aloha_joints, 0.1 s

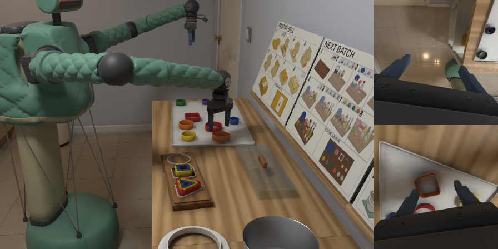R joints 102 37 -111 91 -81 76 -82, 858 -184 83, 0 -1 -100, -73 -69 0, 80. L joints 99 82 -78 106 -83 109 -155, 630 609 314, 0 0 -100, 0 -100 0, 110. Torso joints 603. Base. Camera 930 -1704 704, -13 92 -38, 99 14 0
[1.732, 1.429, -1.367, 1.848, -1.450, 1.908, -2.700, 1.00, 1.781, 0.648, -1.946, 1.593, -1.412, 1.321, -1.436, 0.73, 0.603, 0.000, 0.000, 0.000]

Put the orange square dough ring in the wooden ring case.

[1.732, 1.429, -1.367, 1.850, -1.450, 1.908, -2.698, 1.00, 1.752, 0.595, -1.947, 1.557, -1.420, 1.300, -1.451, 0.73, 0.603, 0.000, 0.000, 0.000]
